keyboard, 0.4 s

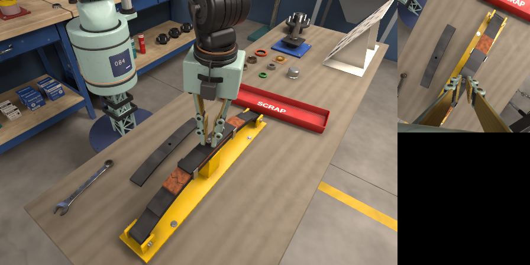R 38 489 475, 0 100 0, 97 0 -25, 16. Camera 645, 1 71 71, 100 -2 0

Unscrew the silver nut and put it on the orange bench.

> s1 q35 x16
